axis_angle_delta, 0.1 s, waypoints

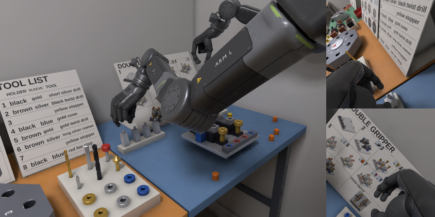R 654 -16 252, 0 0 -100, 90 43 0, 20, tips 15 29 124, 24 64 126, 6 65 125, -10 41 66, -21 39 59. L 557 375 107, 17 2 -99, 13 -99 0, 15, tips 15 -26 125, 15 -68 125, 6 -44 74, -10 -40 66, -21 -39 60. Base. Camera -157 584 425, 84 -42 -36, -46 -89 -4

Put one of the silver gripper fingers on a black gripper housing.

right position: 0.0 -0.1 0.0; gripper: 2.1; thumb: 0.0 -0.1 0.1; middle: 0.0 -0.1 0.0; ring: 0.0 0.0 -0.1; little: 0.0 0.0 0.0
left position: 0.0 0.4 -0.7; rotation: 0.03 -0.03 1.00 3.6; gripper: 1.5; thumb: 0.0 -0.1 0.0; index: 0.0 -0.1 0.0; middle: 0.0 0.0 0.0; ring: 0.0 0.0 0.0; little: 0.0 0.0 0.0
base: 0.0 0.0 0.0
